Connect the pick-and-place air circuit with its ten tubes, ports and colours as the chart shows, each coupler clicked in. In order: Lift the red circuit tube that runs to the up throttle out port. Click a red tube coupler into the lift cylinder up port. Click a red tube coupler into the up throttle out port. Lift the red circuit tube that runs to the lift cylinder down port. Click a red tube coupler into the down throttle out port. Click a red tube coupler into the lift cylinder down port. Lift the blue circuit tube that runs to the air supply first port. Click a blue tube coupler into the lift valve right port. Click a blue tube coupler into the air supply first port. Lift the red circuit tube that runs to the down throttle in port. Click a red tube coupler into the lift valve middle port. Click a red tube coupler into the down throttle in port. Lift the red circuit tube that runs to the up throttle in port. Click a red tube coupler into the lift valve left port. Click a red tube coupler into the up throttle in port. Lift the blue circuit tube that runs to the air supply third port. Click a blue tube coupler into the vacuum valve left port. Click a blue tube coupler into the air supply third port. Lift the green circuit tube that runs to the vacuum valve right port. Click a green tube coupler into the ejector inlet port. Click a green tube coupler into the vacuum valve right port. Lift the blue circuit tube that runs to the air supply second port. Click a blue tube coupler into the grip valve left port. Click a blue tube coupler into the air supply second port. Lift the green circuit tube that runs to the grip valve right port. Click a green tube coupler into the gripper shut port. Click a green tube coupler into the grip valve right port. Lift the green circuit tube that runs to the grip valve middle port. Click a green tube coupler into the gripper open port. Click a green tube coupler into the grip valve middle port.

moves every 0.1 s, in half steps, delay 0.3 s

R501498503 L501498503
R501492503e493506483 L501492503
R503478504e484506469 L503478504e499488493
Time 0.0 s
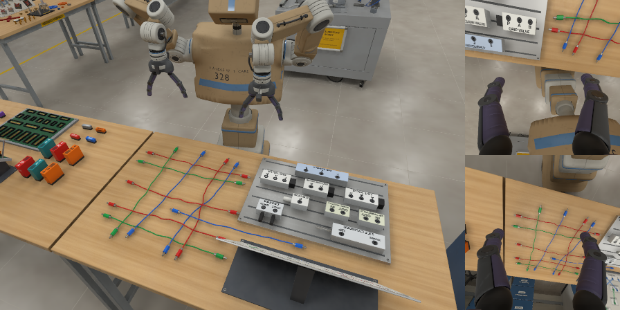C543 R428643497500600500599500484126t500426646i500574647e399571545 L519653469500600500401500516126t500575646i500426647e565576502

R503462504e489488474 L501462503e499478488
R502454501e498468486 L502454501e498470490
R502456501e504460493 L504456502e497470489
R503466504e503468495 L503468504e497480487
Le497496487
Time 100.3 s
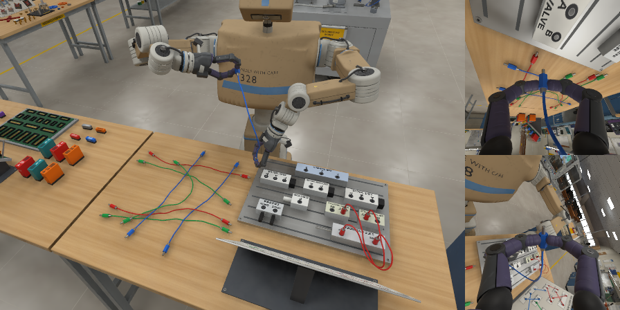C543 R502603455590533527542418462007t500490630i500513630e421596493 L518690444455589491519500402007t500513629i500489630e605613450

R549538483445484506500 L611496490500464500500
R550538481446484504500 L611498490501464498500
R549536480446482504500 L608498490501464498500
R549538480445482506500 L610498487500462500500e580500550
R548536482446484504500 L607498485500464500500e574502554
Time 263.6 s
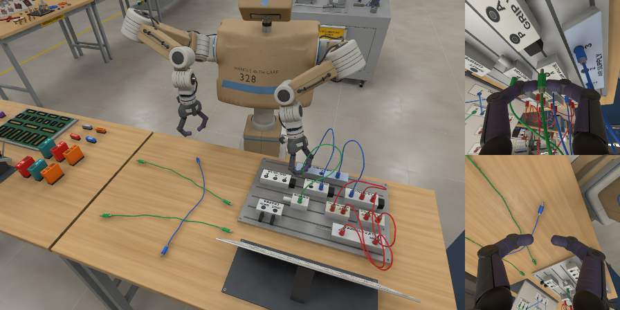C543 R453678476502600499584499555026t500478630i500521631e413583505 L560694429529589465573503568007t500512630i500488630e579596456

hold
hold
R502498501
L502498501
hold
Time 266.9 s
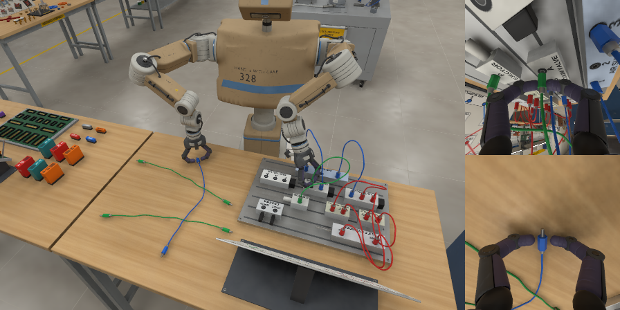C543 R452717476500600500596500529020t500482629i500518630e413614493 L566701424533587464571502570007t500512630i500488630e580602454

Rt500503501i500496501 L502518501
Ri500496501 L502512501
R502500501t500501499i500496498
R502494501t500507495i500487492 L501508503
R502486501t500513491i500479485 L501502503
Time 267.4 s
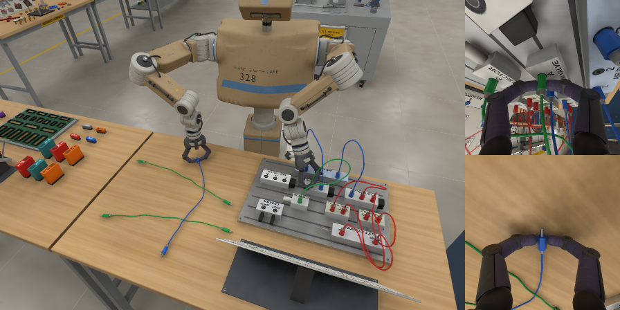C543 R452717476500600500596500529012t500485630i500513631e413614493 L566703424532588464571503570007t500512629i500487630e580604454

R502478501t500515490i500478484 L501498503
R503474504t500515491i500478486 L501494503
R503466504t500515491
R501462503
R503474504i500478484
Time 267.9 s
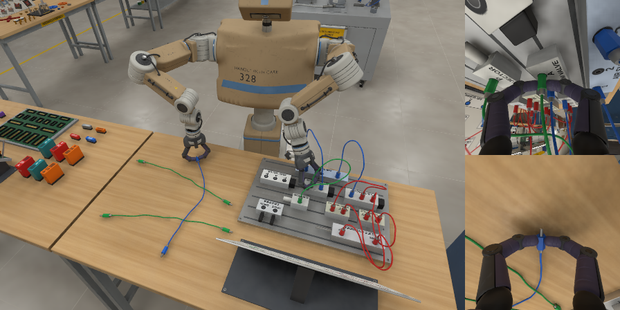C543 R452714476500600500596500529007t500487628i500510629e413612493 L566703424532588465571503570007t500512630i500488630e580603454

hold
R502496501 L501496503
hold
hold
hold
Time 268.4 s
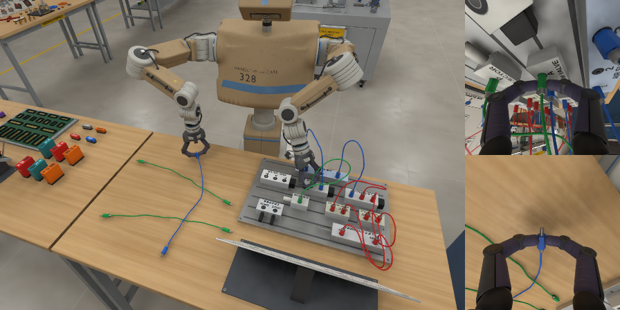C543 R452709476500600500596500529006t500487629i500510630e412608494 L566703424532588464571503570007t500512630i500488630e580603454

hold
L501494503
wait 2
R501474503 Lt500487491i500520487
R501448503501502498500 Lt500495497i500507496
R504426502506506492500 Lt500501500i500499500
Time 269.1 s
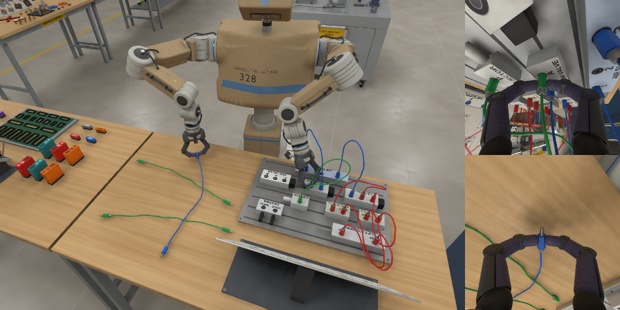C543 R452709476500600500596500529006t500487629i500510630e412608494 L566703424532588464571503570007t500512630i500488631e580603454

R505412498514512485500e484452532 L500492504t500503500i500497500
R513404493524518474500e485456533 L494478512t500505500i500495500
R522402489530522468500 L485462521t500512501i500489499
R530400486532524465500 L476444530t500509500
R538404483532524465500 L471432535i500495500e475442527
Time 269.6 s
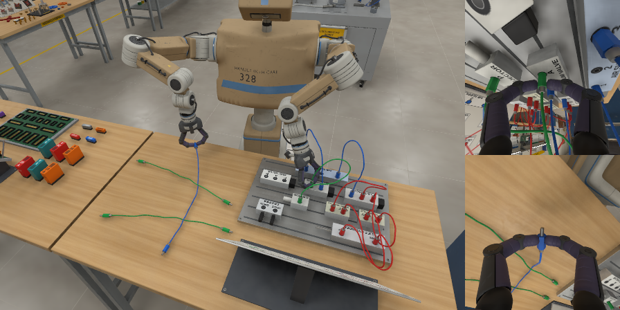C543 R454689476511599509597487520006t500487629i500510630e408598502 L565701425532588464571503570014t500515630i500485631e580602454

R544408480533526463500 L472426537e470432536
R549412480533526463500 L476432533e479444532
R555414476533526463500 L486458522
R559420476532524465500 L498486508t500499500
R562420476533526463500 L502496501
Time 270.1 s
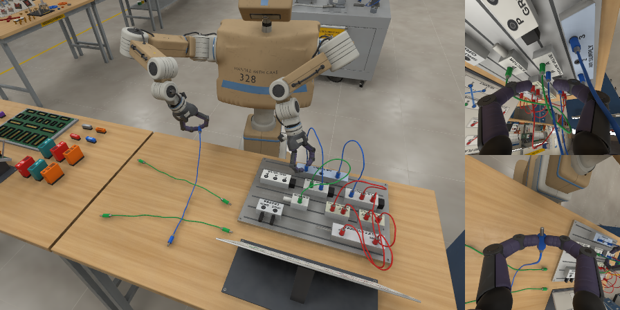C543 R464664471546584528588454490006t500487629i500510630e409594503 L557684433531588464571503570031t500524630i500477631e575587461

R561422477533526463500
R560422479533526463500
R560420479531526462500
R558418478531526462500
R553416480531526462500
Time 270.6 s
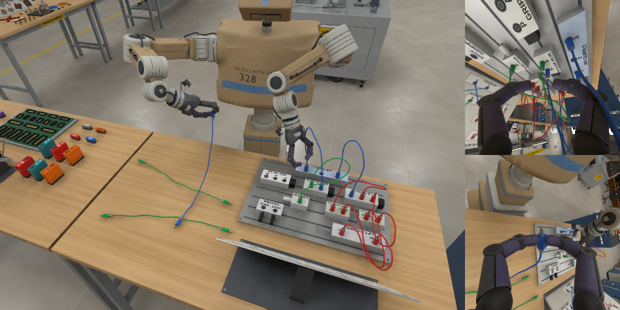C543 R480643464576555534564437456006t500487629i500510630e410600498 L557682434532588464571503570030t500523630i500477631e575586462

R540412487528522467500
R526412493522518475500
R515416497512510486500
R507424499504504493500
R504438502
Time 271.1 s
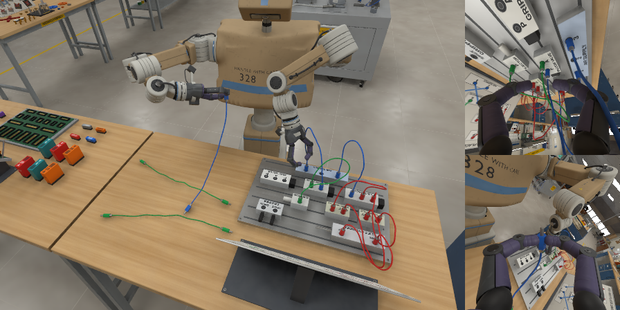C543 R491620459594523526535437431006t500487629i500510630e408616497 L557682434532588464571503570030t500523630i500477631e575586462

R503448504
R504458502
R505466503
R504470505
R503476504
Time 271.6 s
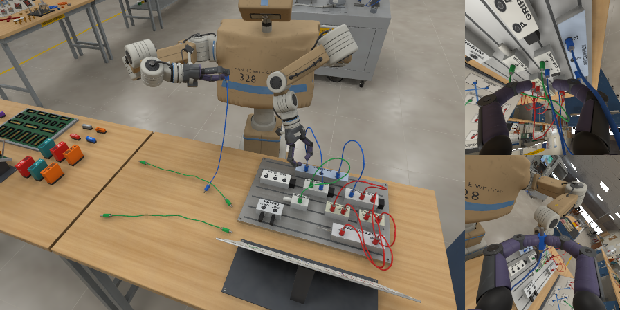C543 R492604459595520525532437429006t500487629i500510630e410610496 L557682434532588464571503570030t500523630i500477631e575586462

R503478504
R505480503
R505480503
R504476505
R503470504
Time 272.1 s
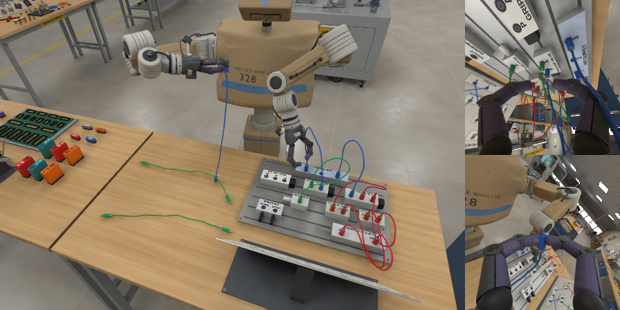C543 R492598459595520525532437429006t500487629i500510630e411606496 L557682434532588464571503570030t500523630i500477631e575586462

R503462504
R504458505
R504458505
R504462505
R504470505
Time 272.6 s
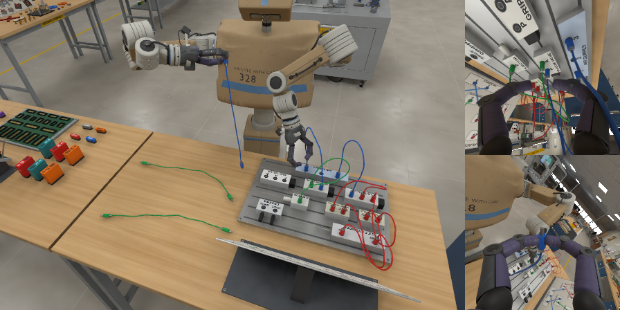C543 R492590459595520525532437429007t500487629i500510630e414600496 L557682434532588464571503570030t500523630i500477631e575586462

R503480504
hold
hold
hold
hold
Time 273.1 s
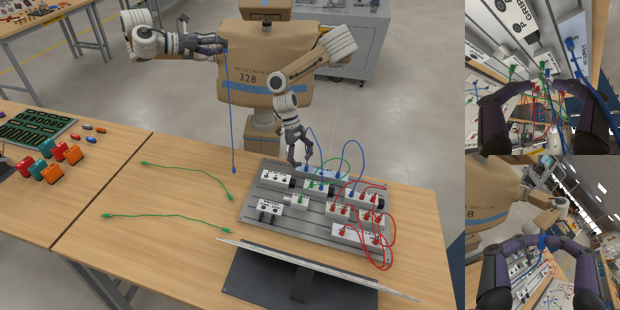C543 R492584459595520525532437429007t500487629i500510630e416594496 L557682434532588464571503570030t500523630i500477631e575586462

L504498502
R508500506 L504500502
L504500502
hold
hold
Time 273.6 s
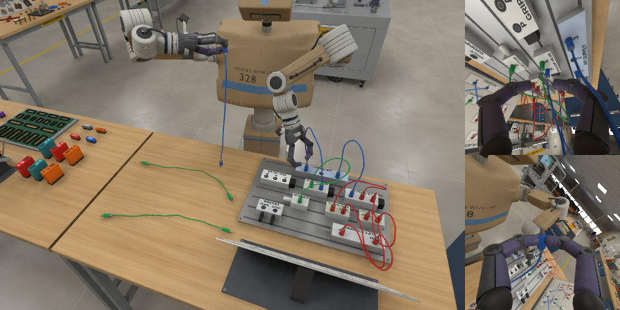C543 R492584459595520525532437429007t500487629i500510630e416595496 L557682434532588464571503570030t500523630i500477631e575586462

hold
hold
hold
hold
hold
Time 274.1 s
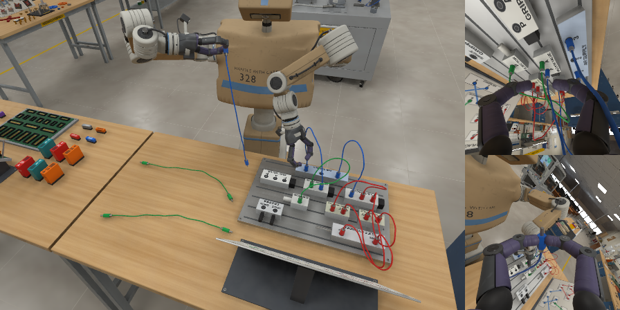C543 R492584459595520525532437429007t500487629i500510630e415595496 L557683434532588464571503570030t500523630i500477631e575586462

hold
hold
hold
Rt500514491i500477483
hold
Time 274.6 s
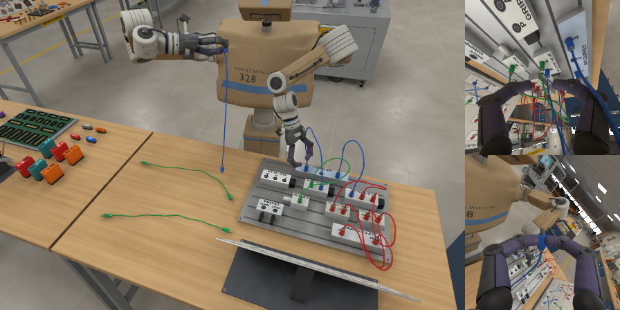C543 R492584459595520525532437429007t500487629i500510630e415595496 L557683434532588464571503570030t500523630i500477631e575586462

hold
hold
hold
hold
hold
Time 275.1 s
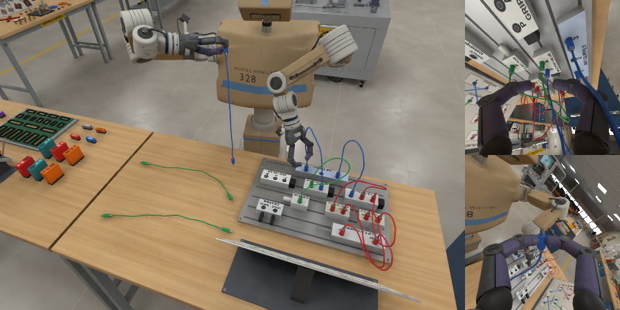C543 R492584459595520525532437429006t500487629i500510630e415595496 L557683434532588464571503570030t500523630i500477631e575586462

hold
hold
hold
hold
hold
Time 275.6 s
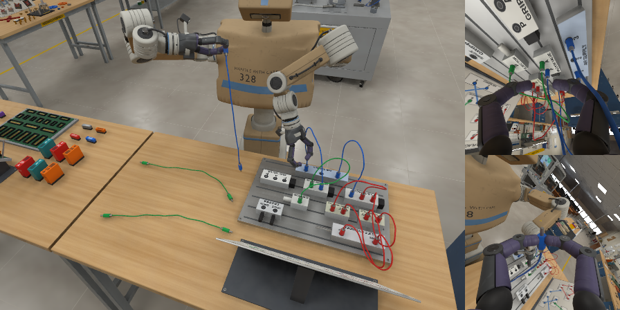C543 R492584459595520525532437429006t500487629i500510630e415595496 L557683434532588464571503570030t500523630i500477631e575586462

hold
hold
hold
hold
hold
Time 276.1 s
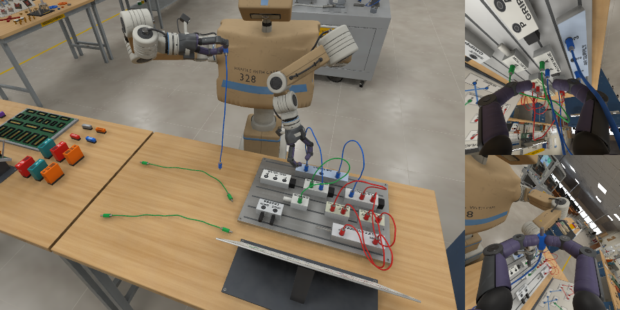C543 R492584459595520525532437429006t500487629i500510630e415595496 L557683434532588464571503570030t500523630i500477631e575586462

hold
hold
hold
hold
hold
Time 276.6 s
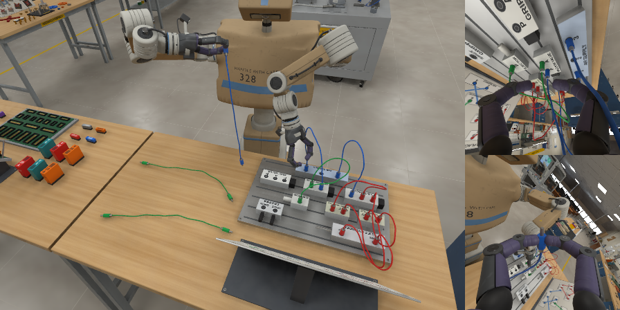C543 R492584459595520525532437429006t500487629i500510630e415595496 L557683434532588464571503570030t500523630i500477631e575586462

hold
hold
hold
hold
hold
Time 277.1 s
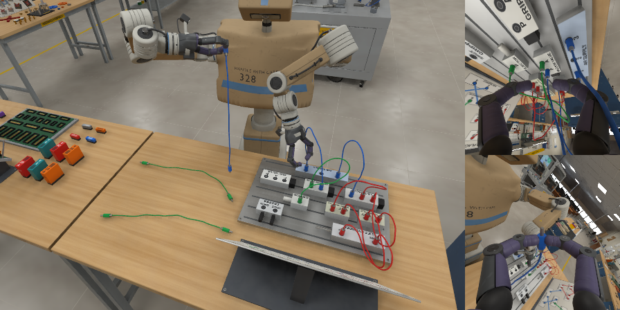C543 R492584459595520525532437429006t500487629i500510630e415595496 L557683434532588464571503570030t500523630i500477631e575586462

hold
hold
hold
hold
hold
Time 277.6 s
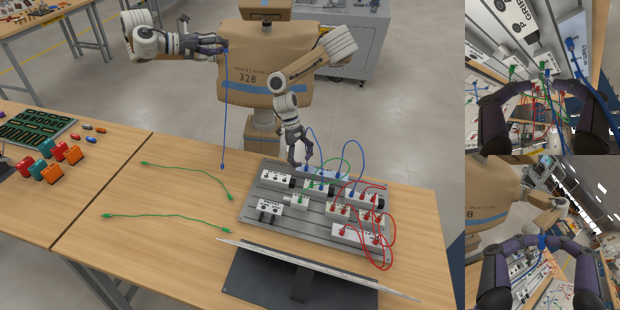C543 R492584459595520525532437429006t500487629i500510630e415595496 L557683434532588464571503570030t500523630i500477631e575586462

hold
hold
hold
hold
hold
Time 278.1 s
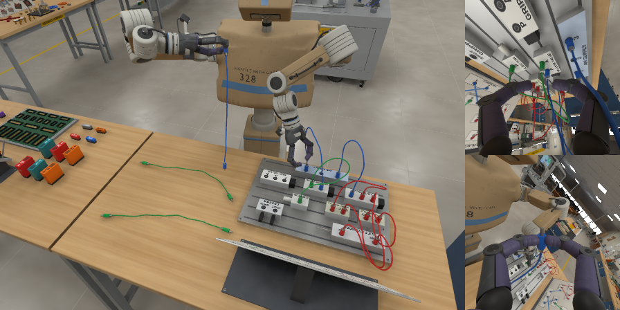C543 R492584459595520525532437429006t500487629i500510630e415595496 L557683434532588464571503570030t500523630i500477631e575586462

hold
hold
hold
hold
hold
